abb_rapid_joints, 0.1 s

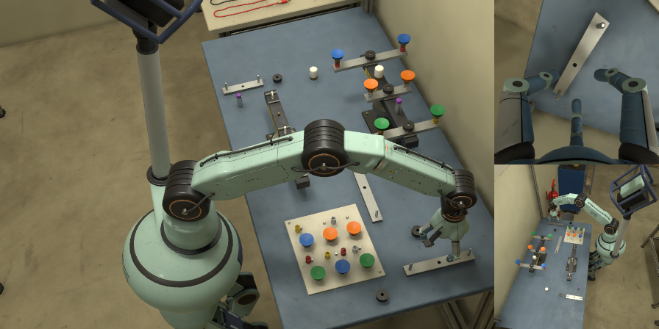R joints 18 51 62 2 60 -109, 601 -204 85, 0 0 -100, 1 100 0, 62, tips 0 -39 146, 34 19 146, -34 19 146. Torso joints 287. Base. Camera 23 -990 1597, 7 62 -78, 97 -23 -9
MoveAbsJ [18.2,51.5,62.2,2.3,59.8,-108.8], vmax, fine, tool0;
g_MoveTo 61.8;
Set_thumb [0.0,-38.8,146.3];
Set_index [33.8,19.4,146.2];
Set_middle [-33.8,19.4,146.2];
Set_torso [287.5];
Set_base [0.0,0.0,0.0];

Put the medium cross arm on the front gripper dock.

MoveAbsJ [18.3,51.6,62.8,2.3,58.8,-108.9], vmax, fine, tool0;
g_MoveTo 62.2;
Set_thumb [0.0,-39.2,146.5];
Set_index [33.8,20.0,146.7];
Set_middle [-33.8,20.0,146.7];
Set_base [-0.1,0.1,0.0];
